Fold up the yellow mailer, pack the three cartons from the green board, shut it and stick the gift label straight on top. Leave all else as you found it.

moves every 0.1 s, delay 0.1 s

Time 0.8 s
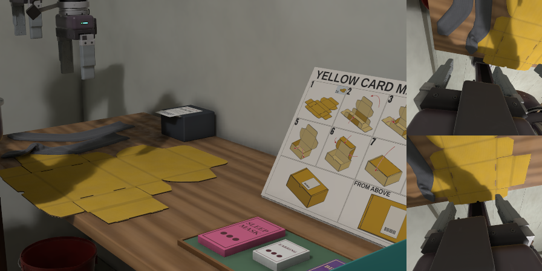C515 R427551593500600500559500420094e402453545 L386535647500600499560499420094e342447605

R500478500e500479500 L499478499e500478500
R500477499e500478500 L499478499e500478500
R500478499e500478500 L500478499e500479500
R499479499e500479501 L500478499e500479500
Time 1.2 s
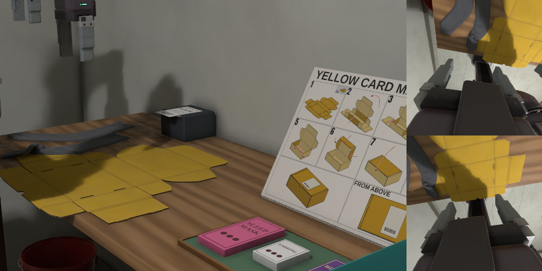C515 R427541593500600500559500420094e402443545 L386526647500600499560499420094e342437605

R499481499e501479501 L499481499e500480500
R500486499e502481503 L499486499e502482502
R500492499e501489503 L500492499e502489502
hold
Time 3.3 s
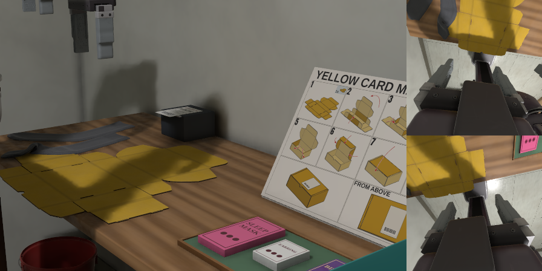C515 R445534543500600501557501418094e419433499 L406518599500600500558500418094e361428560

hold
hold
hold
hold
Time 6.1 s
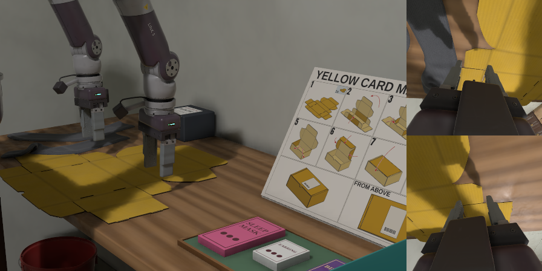C515 R472603575496600505558506419056e450489537 L425603641504600493558492419056e398487612

R500499499
hold
hold
hold
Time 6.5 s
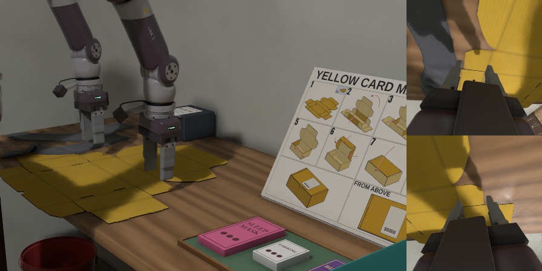C515 R472603575496600506558507419056e450491537 L424603641504600494558493419056e398488613

L501498499
R500498498
R500498498 L500498498
hold
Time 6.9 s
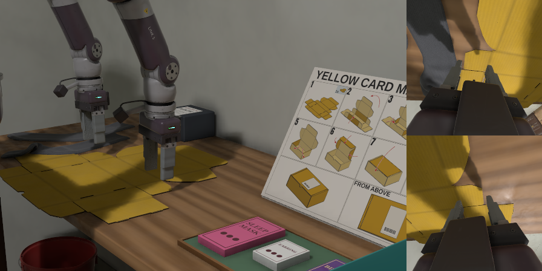C515 R472603575496600506558507419056e450491537 L425603641504600494558493419056e398488612

hold
hold
R500512499 L500512499
R500524498 L500523499
R500521498 L499521499
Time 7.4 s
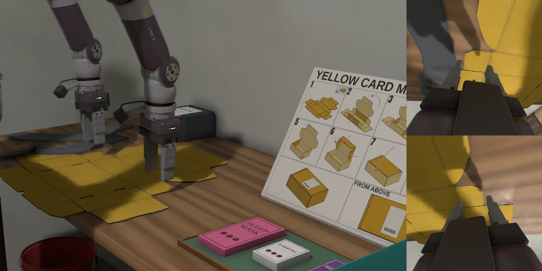C515 R472605575496600506558507419056e450493537 L425605641504600494558493419056e399490613

R500512499 L499512499
R499507499 L499507498
R499506499 L499505498
L500503498
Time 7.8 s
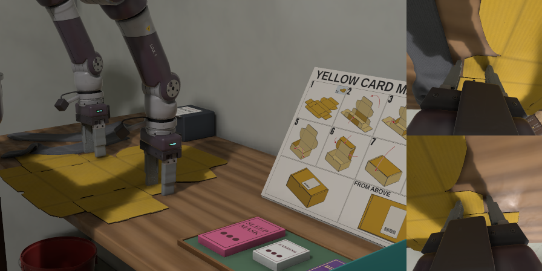C515 R473612575496600505558507419056e451499538 L425612641504600494558493419056e399496614

R499504498
hold
hold
R498503500 L501501498
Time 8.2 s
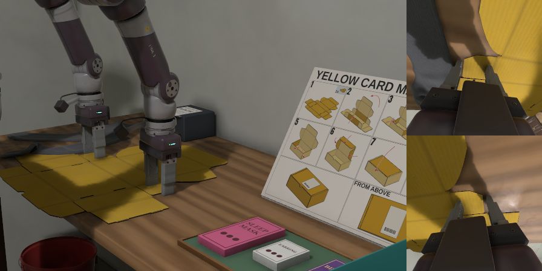C515 R473612575497600505558506419056e451499538 L425613641504600495558493419056e400497614

R496501502 L503500496
R494501505 L505500493
R494501505 L506500491
R499501499 L507500489
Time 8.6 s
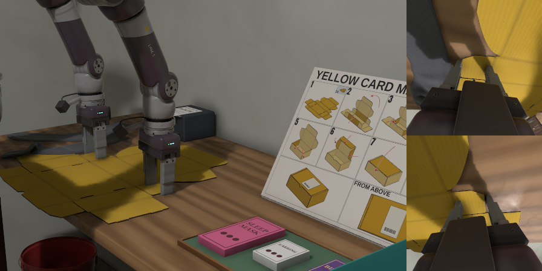C515 R472612576497600505558506419057e450500539 L426613640504600495558494419057e400497613

R504500493 L510500484
R509500489 L513500480
R511500487 L516500478
R512500487 L517500477
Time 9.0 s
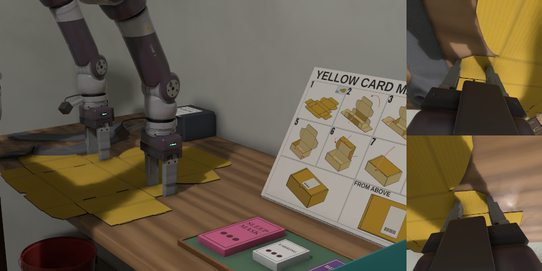C515 R474612573497600504558505419058e452499537 L429613637503600496558495419059e403496610

R513500487 L517500477
R513500488 L517500478
R513500489 L518500480
R514500491 L519500482
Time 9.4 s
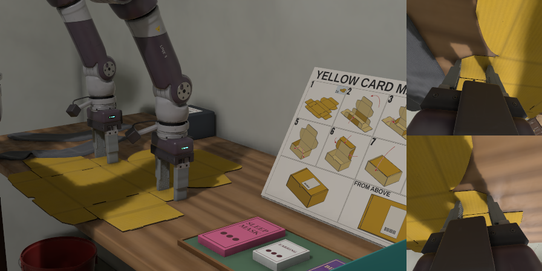C515 R480612566497600504558505419058e456498534 L435613630503600496558495419059e408496606

R515500493 L520499485
R516500496 L522499487
R517500499 L522500490
R518500501 L523500492
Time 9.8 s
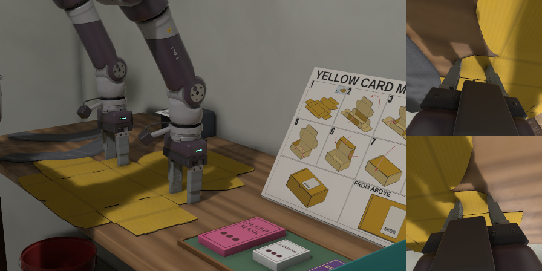C515 R488612562497600504558505419058e460499530 L442613626503600496558495419059e411497602

R519500503 L524499494
R519500504 L525499495
R517500504 L523499495
R510500504 L515499495
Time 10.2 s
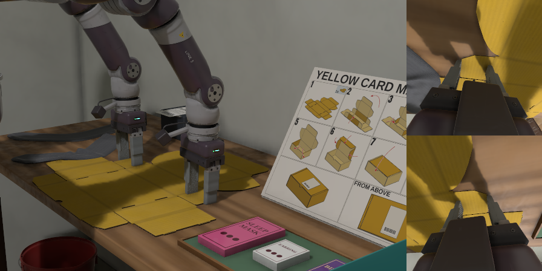C515 R496612562497600504558505418059e464504528 L451613625503600496558495419059e415502600

hold
hold
R498500504
R498499504
R497495502 L503495494
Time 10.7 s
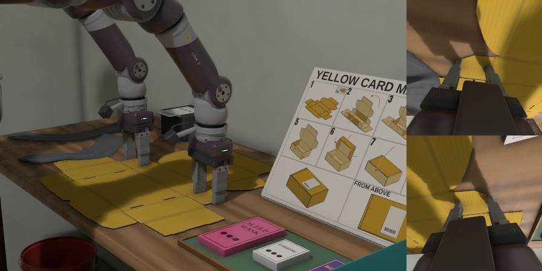C515 R500612562497600504558505418058e465506527 L454613625503600496558495419058e415504599

R496490501 L503489494
R495486502 L503486493
R495485504502500501497 L503485492499500499497
R493482508502500502500 L505482490498500498500
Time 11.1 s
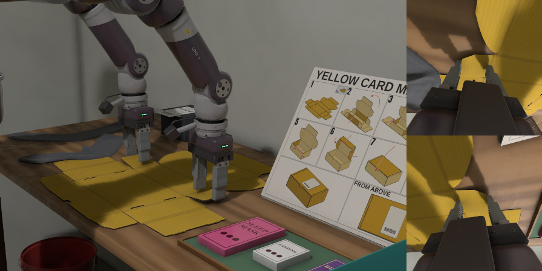C515 R500609561497600504558505419058e465502527 L455609625503600496558495419058e415500599

R491480511504499503494 L507480488496500497493
R489480513506499504500 L509481485494500496500
R488484516507500506491 L511485483492500495492
R486487518509500507500 L512487480490500494500
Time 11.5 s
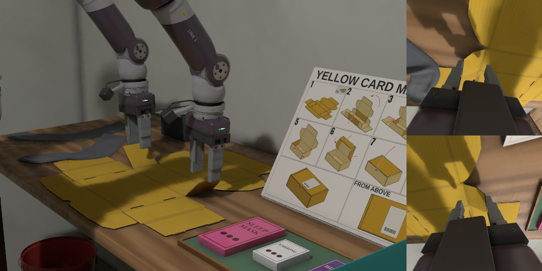C515 R497600565495600508558509419053e464494527 L457600622506600493558491419052e415493597

R485493520510499508490 L514492478489500493490
R484498521510499508500 L514498477489500493500
R484504521509500507495 L514504477490500494494
R485511519507500506500 L513511479492500495500
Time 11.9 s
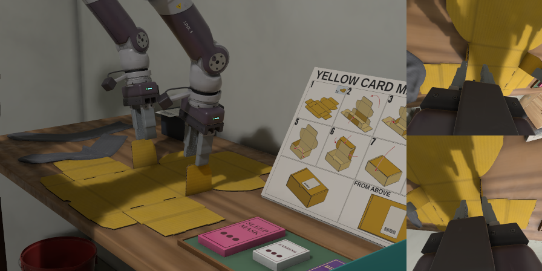C515 R492594572487597520556524421035e463492527 L462594614514597481556476421035e415490597

R487516516505500504500 L511516482
R489519513 L509519486498500498500
R491518509 L506517488
R492519507 L504519489
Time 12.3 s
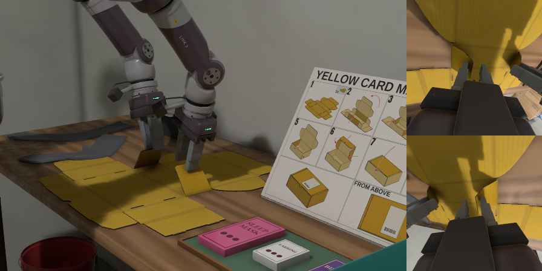C515 R487600580481595526555532423030e462498530 L468601607518595474555468423029e417495595

R493519506 L503519491
R496514504 L503514495
R498508501 L501508498
R499503500 L500503499
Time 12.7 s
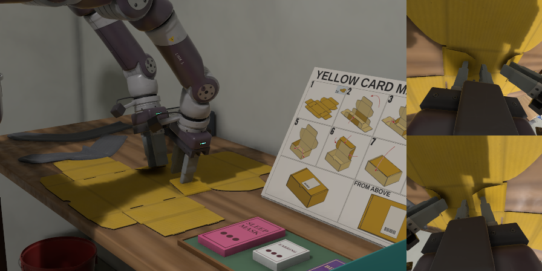C515 R484608583481595526555532423030e461506532 L470608603519595474555468423029e419503593

hold
hold
R503485492498500499497 L496485504502500502497
R508469486496500497500 L492468510504500503500
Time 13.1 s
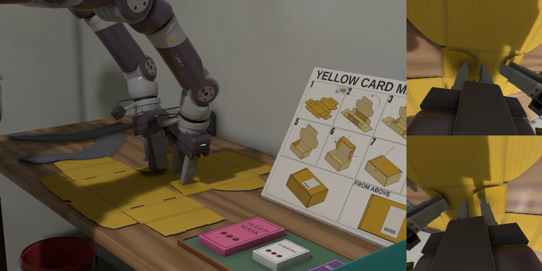C515 R484608583481595527555532423030e461506532 L470609603519595474555468423029e419503593

R511458484495500496500 L490457513505500503503
R509456481494500496509 L486457513506500504510
R507464473493500496500 L478465515506500505500
R504477464493500497508 L468476517505501505505
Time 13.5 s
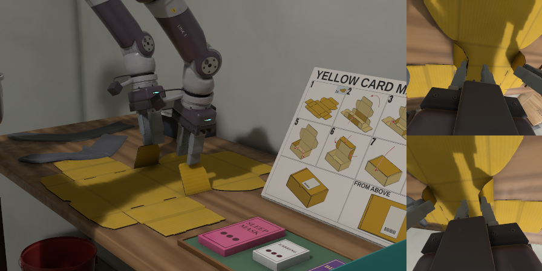C515 R488593577487597520556524421036e460490529 L466594609515597481556476421036e417488593

R502489457494500497500 L459488519505501504500
R500497454495500497504 L454498520505500504496
R499504456496500498500 L453505522504500504500
R497509460497500498503 L454509525504500504488
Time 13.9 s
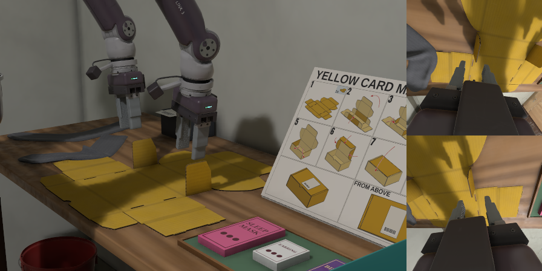C515 R490588560492599513557515419048e461478522 L450588616509599488557485419041e410477596

R496512464497500498500 L456512527505500504500
R496513466497500499503 L457514528505500504480
R496513467497500499500 L457514528505500503500
R496513469497500498500 L458514527505500503495
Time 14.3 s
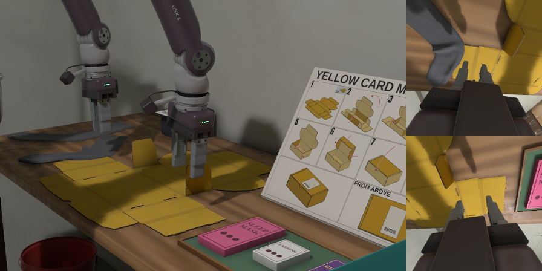C515 R489593544494599509557511419054e463477517 L431593628505600494558493419021e402478604

R496517473 L463517523504500503500
R497522478498500499500 L471521518503500503500
R499527487 L483527511
R499530495500500500503 L493529504
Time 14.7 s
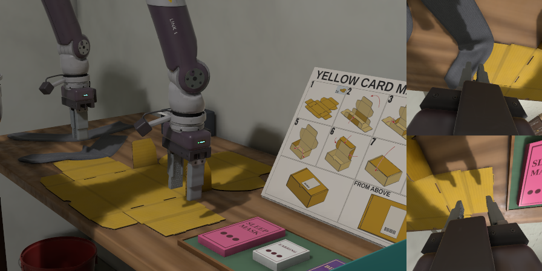C515 R487600532496600506557507418054e466481513 L416601638501600499558498418016e396483611

R499522498 L497522500
R499510498500500499500 L498511500
R499505499 L498505499501500500500
R498505499 L498504499
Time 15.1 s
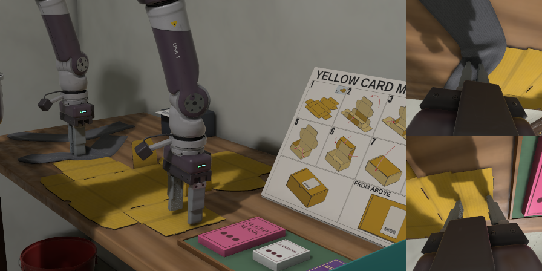C515 R488610531496600506557507418057e468489514 L414611639500600499558499418016e396491613

R499503499 L499503499
R500501499
hold
hold
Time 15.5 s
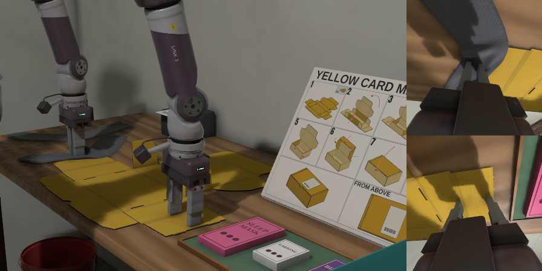C515 R487611531496600505557507418057e468490514 L414612639500600500558500418016e396492614

L495500502500501500500
L490500505500502500500
L484499507500504500500
L480499509501505500500
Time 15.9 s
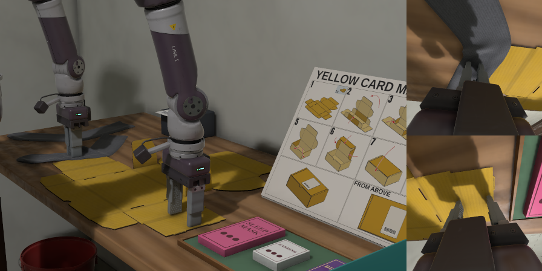C515 R487611531496600505558506419057e468490514 L411612641500600500556500417016e395492615

L479500511501505500500
L480499512500506501500
L481499513500506501500
L482499515500506500500
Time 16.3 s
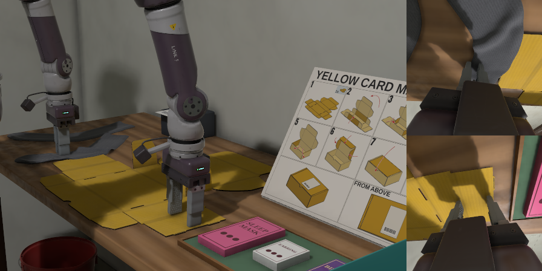C515 R487611531496600505558506418057e468490514 L402612646500600500548500412016e389492618

L483499516500505500500
L484499514501505501500
L490499509
hold
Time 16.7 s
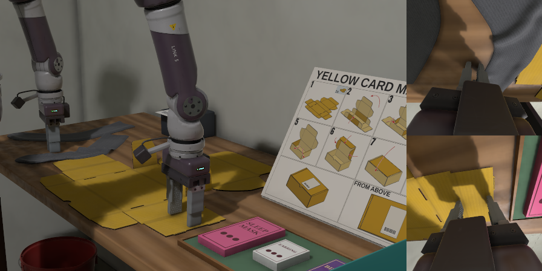C515 R487611531496600505558506418057e468490514 L395612652500600500542500409016e383493622

L499499499500500500500
hold
hold
L509484498500507500506
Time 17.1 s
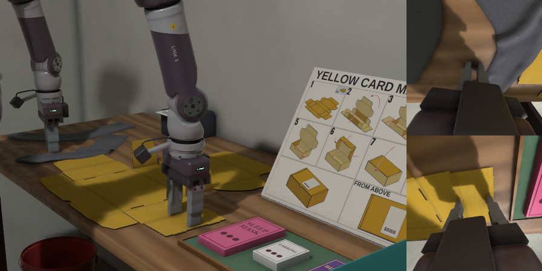C515 R487611531496600505558506418057e468490514 L395613653500600500541500409016e382494622

L520471497500516500518
L532476496500525500500
L540488495500531500511
L545494494500534500500
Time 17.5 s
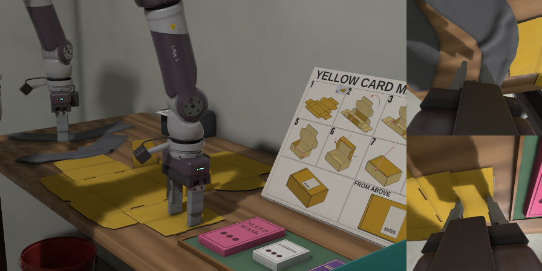C515 R487611531497600505558506418057e468490514 L405604652500600500514500401045e386488619

L544497495500533500503
L533509496500526500500
L522520497500518499500
L511520498501509499500
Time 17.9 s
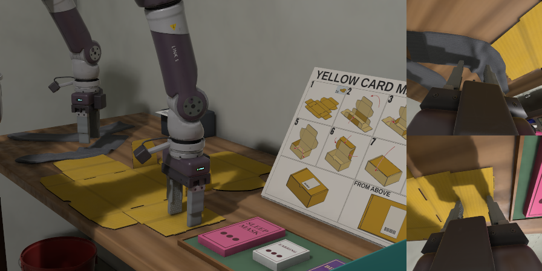C515 R487611531496600505558506419057e468490514 L421607650499600499471499404048e396493615

L503512499
L500507499
L500506499500500500490
hold
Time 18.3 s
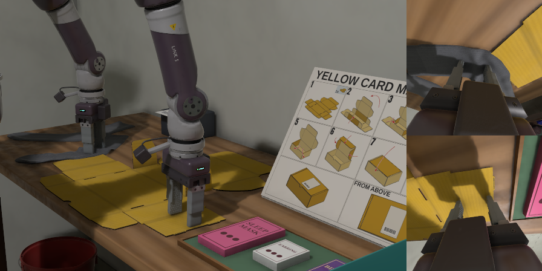C515 R487611531496600505558506419057e468490514 L423612650500600500466500406048e398500615

hold
hold
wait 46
L499500499500500500490
hold
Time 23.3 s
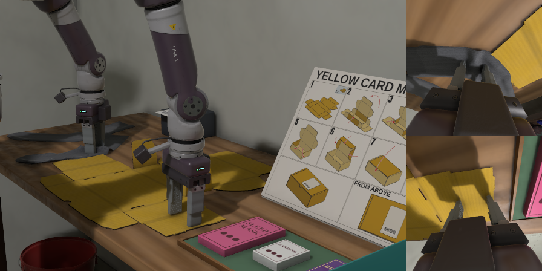C515 R487611531496600505558506419057e468490514 L423613650500600500466500406038e398501615

L499500499500499500497
hold
L499500499500500500490
hold
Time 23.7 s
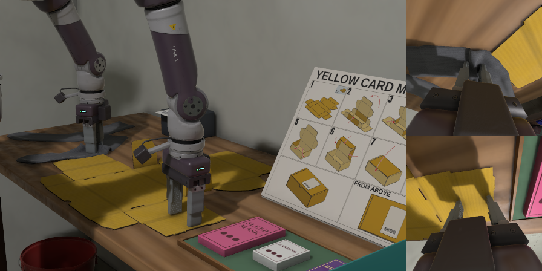C515 R487611531496600505558506418057e468490514 L423612650500600500467500406026e398501615

L499501499501500500492
hold
hold
L500501500500500500495
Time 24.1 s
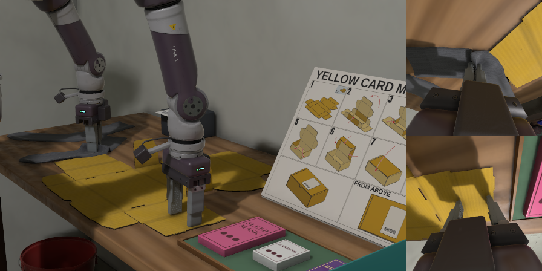C515 R487611531496600505558506418057e468490514 L423612650500600500466500406007e398500615

hold
hold
hold
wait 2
L496492502500501500500
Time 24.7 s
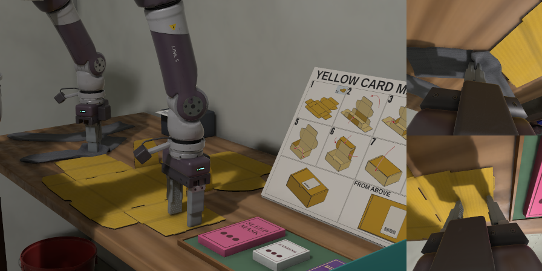C515 R487611531497600505558507418057e468490514 L423612650500600500466500406004e398501615

L493485503500503500500
L489486506500506500500
L484491508501509500500
L481495509501512500500
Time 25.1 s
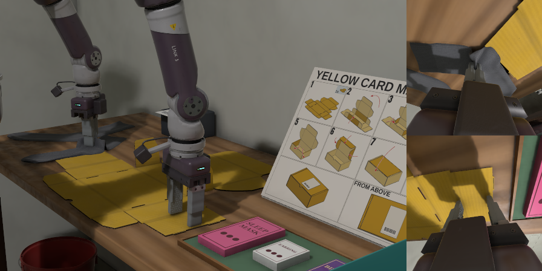C515 R487611531497600506558507419057e468490514 L420608652500600499460500409004e396497616

L480497511501514500500
L480499509500515501500
L480499508500514501500
L485503506500510500500
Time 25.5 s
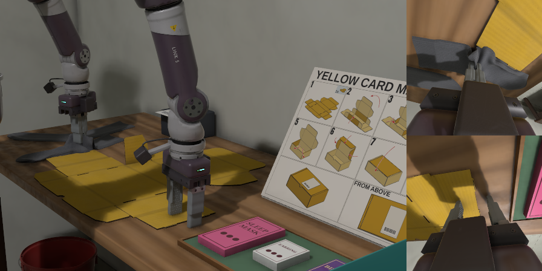C515 R487612531496600506557507418057e468490514 L412608656500600500441500419004e391495618

L492507503500505500500
L495509502
L496509501501502500500
L497505500
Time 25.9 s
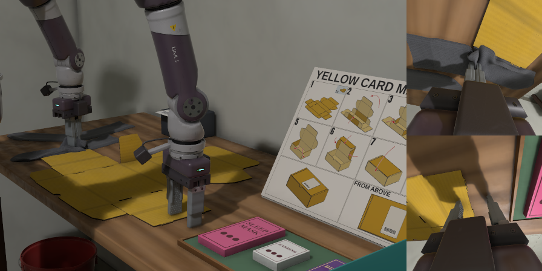C515 R487612531496600506557507418057e468490514 L408611658500600500436500423004e389498620

hold
L499499499
hold
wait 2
R495478505500497500500
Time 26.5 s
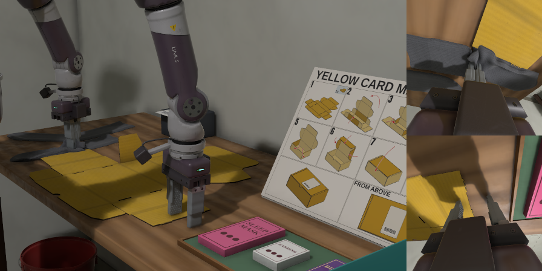C515 R487612531496600506557507418057e468490514 L407612658500600500435500424004e388499621

R490460513501492500503
R482466523503482499500
R475480533505471498500
R472489538506466498500
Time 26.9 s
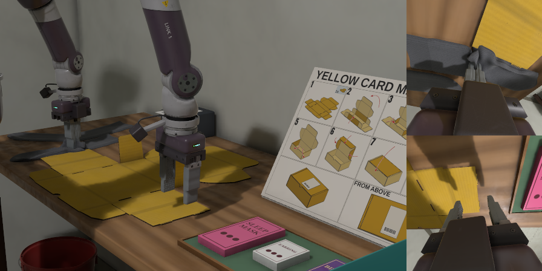C515 R483600537496600507568508427060e463480516 L407612658500600500435500424004e388499621

R471491539506464498504
R470491539507463498500
R469491540507462498500
R469491540507462498500
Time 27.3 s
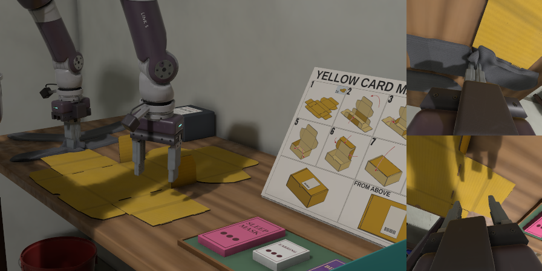C515 R471596554495599513596508473064e453477523 L407612658500600500435500424004e388499621

R470491540507463498505
R469491539507464498500
R469492539507465498500
R469495541507471499500
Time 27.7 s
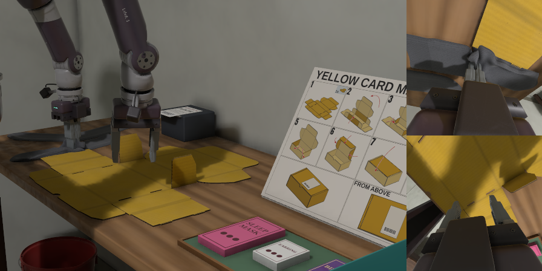C515 R458593571490598518596505528069e443478530 L407612658500600500435500424004e388499621

R468499543507478500500
R468503545506487502500
R468506547506494503500
R467508548506498504500
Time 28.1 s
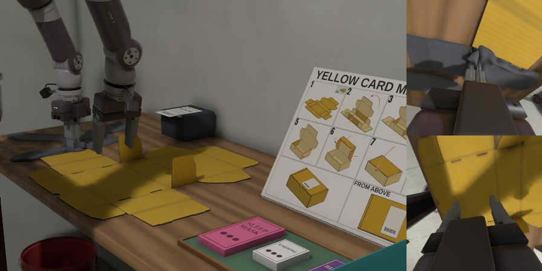C515 R444593590484596521581501559069e435484538 L407612658500600500435500424004e388499621

R467509549507499504500
R467510548507500504500
R468512546506500504500
R474523537505500503500
